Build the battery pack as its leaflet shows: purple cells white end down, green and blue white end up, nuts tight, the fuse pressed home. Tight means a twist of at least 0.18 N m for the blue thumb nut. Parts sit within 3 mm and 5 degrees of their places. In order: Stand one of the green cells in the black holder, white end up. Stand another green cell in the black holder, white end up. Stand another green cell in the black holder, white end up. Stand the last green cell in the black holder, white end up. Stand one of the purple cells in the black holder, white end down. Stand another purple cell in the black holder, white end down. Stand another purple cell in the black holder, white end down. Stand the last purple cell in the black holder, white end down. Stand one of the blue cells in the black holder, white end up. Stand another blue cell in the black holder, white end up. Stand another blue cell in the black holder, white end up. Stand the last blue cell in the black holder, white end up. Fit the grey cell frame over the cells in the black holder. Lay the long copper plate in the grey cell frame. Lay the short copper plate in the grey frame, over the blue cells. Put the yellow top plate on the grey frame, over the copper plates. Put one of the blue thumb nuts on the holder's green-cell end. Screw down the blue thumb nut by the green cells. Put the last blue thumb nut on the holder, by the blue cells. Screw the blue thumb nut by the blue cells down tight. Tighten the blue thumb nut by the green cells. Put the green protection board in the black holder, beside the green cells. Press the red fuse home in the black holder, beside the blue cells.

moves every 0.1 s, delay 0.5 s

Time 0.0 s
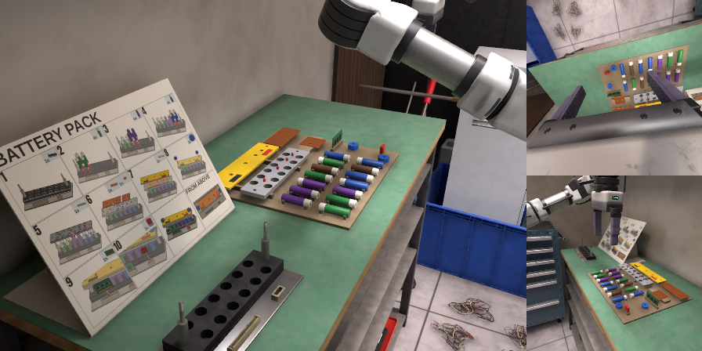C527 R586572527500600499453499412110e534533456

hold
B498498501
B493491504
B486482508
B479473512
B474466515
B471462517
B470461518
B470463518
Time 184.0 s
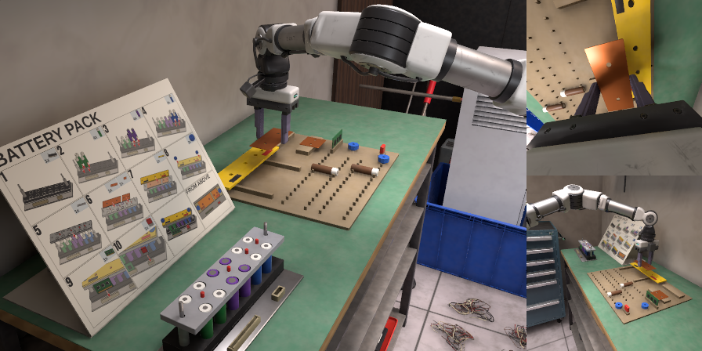C527 R505619526500600501412500547053e546543450

R486492429499501500500e519499455
R487492429
R488493429
R488493429
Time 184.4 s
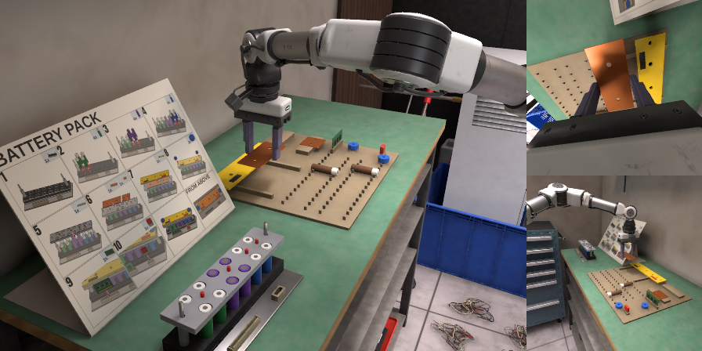C527 R500616497501600502412500548053e548541425

R488494429
R488494429500501500500
R488495429
R488494429499501501500
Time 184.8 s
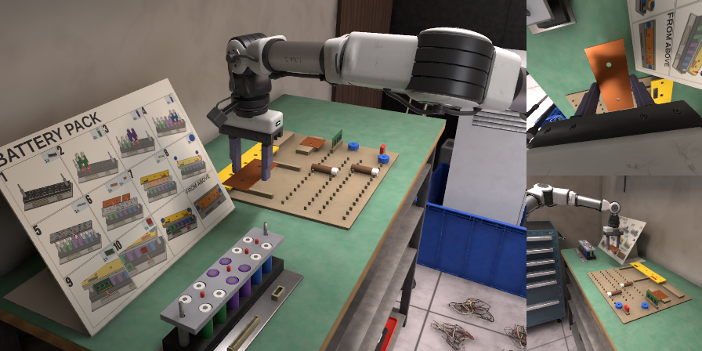C527 R494613468501600501413500549053e556542406

R489495430
R490496434
R492500445499501500500
R494505457
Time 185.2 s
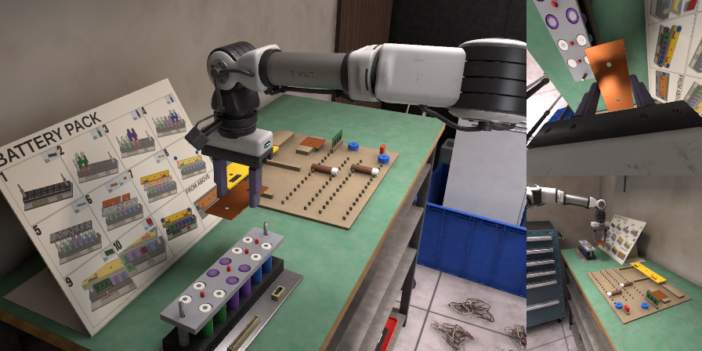C527 R488610439501600502413500549053e564542392

R496512474
R497516486
R499518495
R500516498
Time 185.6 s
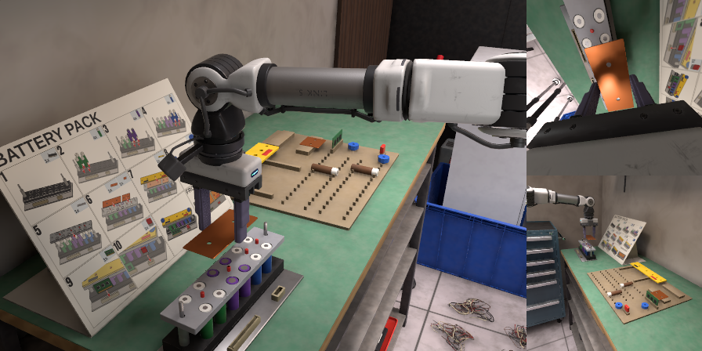C527 R484609411501600501413500550053e570544385

R500510500
R500504500
R500501501
R500501500
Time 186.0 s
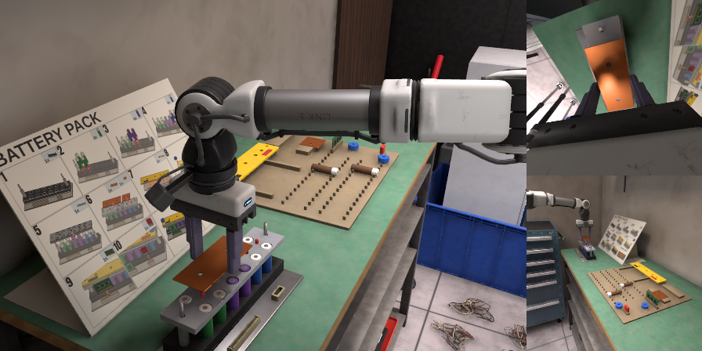C527 R482614401501600500414500551053e570548383

hold
hold
hold
hold
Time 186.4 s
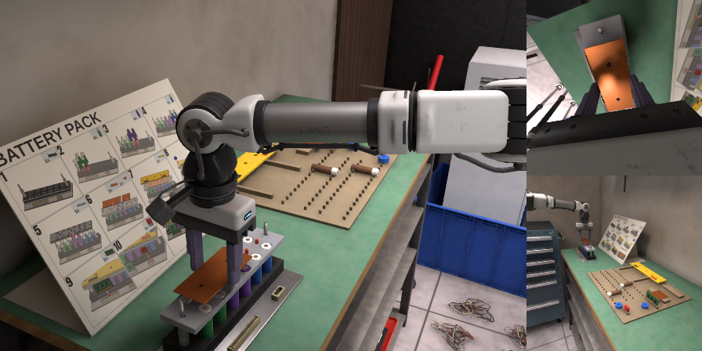C527 R482618401501600500414500551053e570550382

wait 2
R501501501501500500500
R501502501
R501503501501500500500
R501504501501500500500
R500505500
R500505500
R500505500
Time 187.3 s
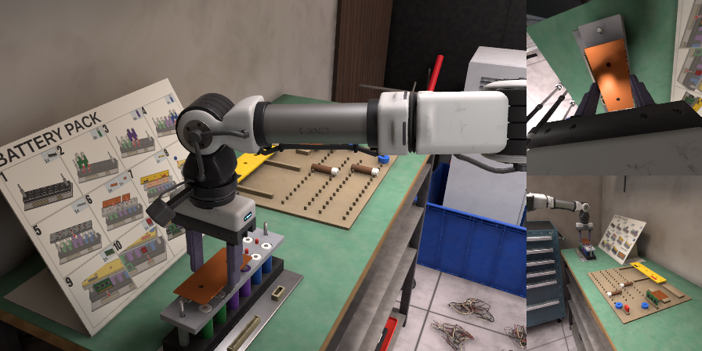C527 R482618401501600501414500551053e570550382

R500504500
hold
R500501500
hold
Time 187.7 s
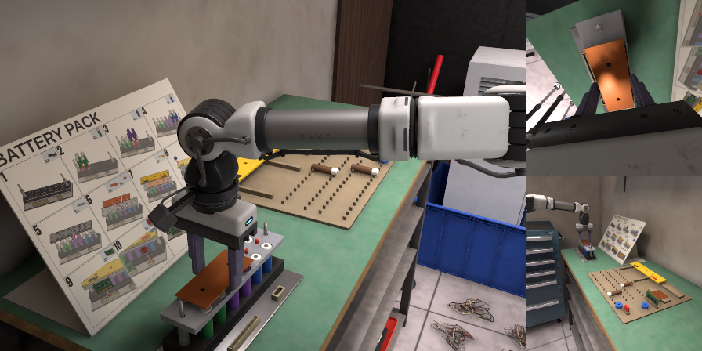C527 R482620401501600502414499551053e570552382

hold
R500502500500500500510
R500502500500500500509
hold
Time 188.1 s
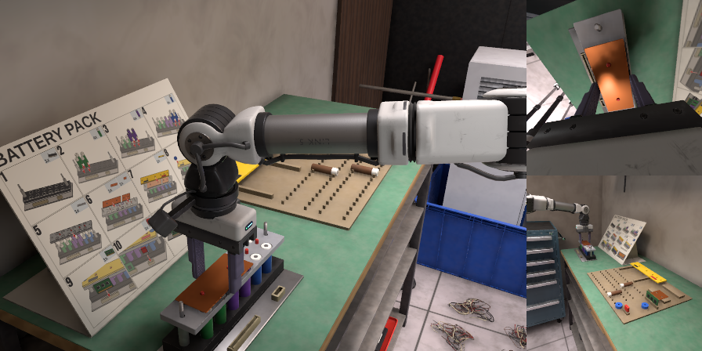C527 R482621401501600502414499551053e570552382

hold
hold
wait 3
R500498500
R500496500
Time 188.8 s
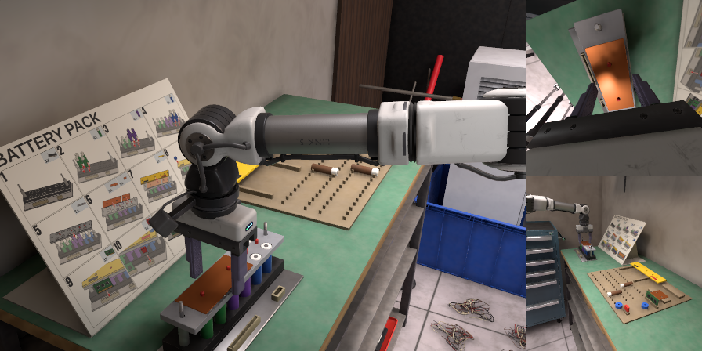C527 R482622401501600502414500551062e570552382

R500491500
R500487500
R500482503500502500500
R501481508500504500500
R502485519500511500500
R503491532500518501500
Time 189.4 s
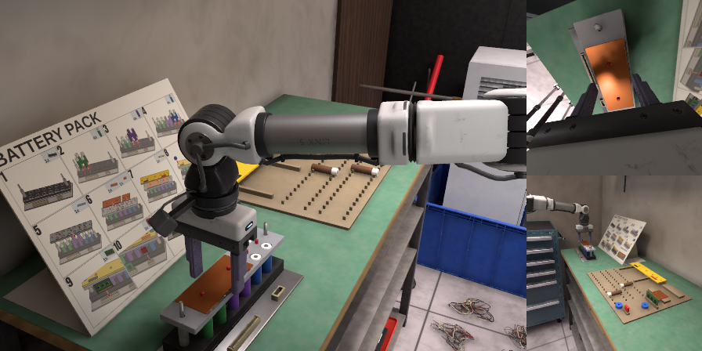C527 R482621401500600502414499551062e570552382

R505496548500526501500
R507500559500533501506
R510503567500537501500
R512504570500539501500
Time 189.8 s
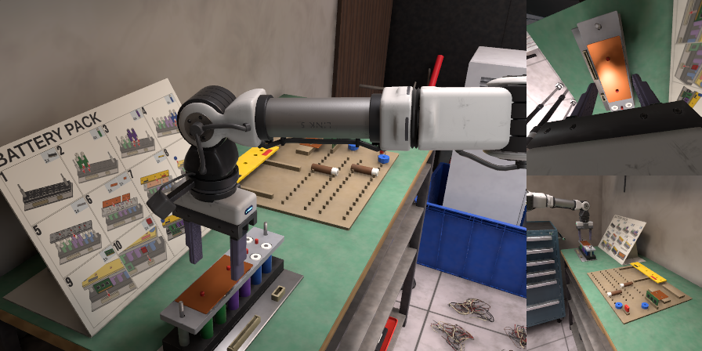C527 R482615402500600502415499553062e571549382

R514504571500539501500
R516504570500538501500
R518504570500538501500
R520504569499538501500
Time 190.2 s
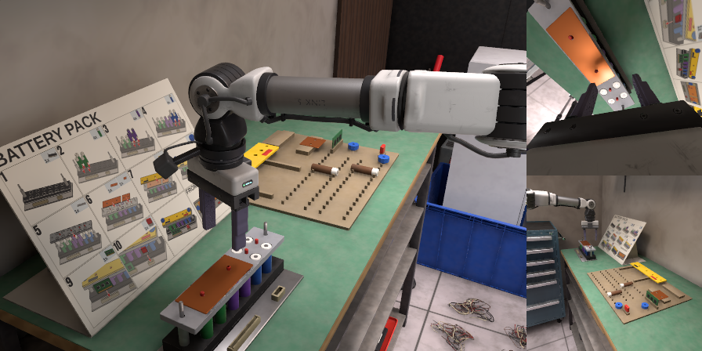C527 R485612420500600502438498579062e568547385

R522505568499537501500
R523505568500537500500
R524504568500537500500
R524504568499536500500
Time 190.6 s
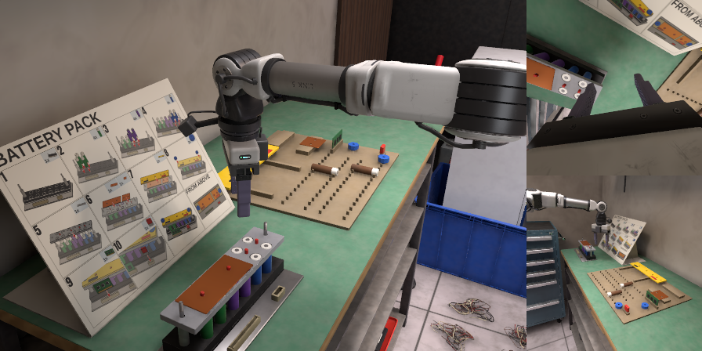C527 R491614449499600502489498599068e562548392

R525505568499536501500e481510541
R526505567500536500500
R527505567500536500500
R527505567500536500500
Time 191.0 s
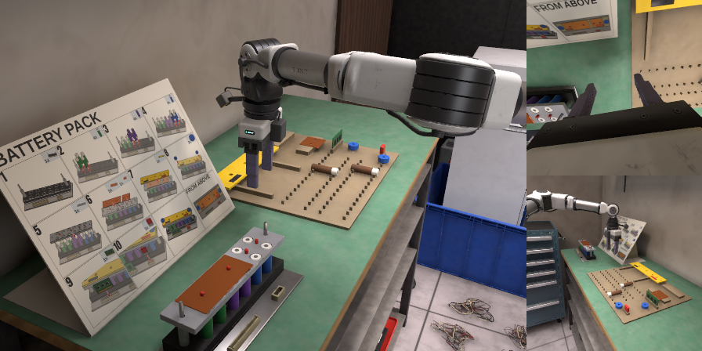C527 R500616477499600501542499591068e554549404

R527505567500536500500
R526505566500536500500
R526506565500536500500
R526506564500535501500
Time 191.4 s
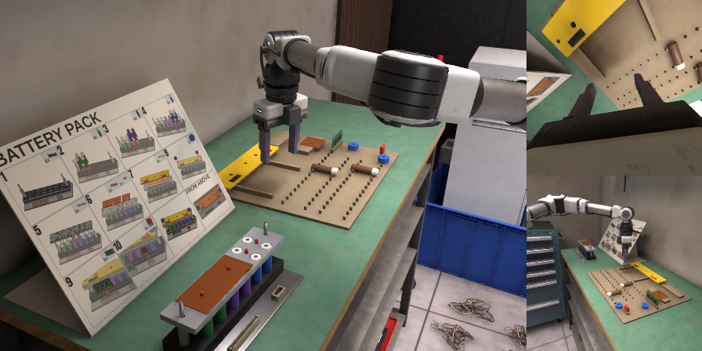C527 R510618505500600501582500557068e546553421

R524506558500532501500
R520507549500527500500
R513512535500519500500
R508516523501512500500
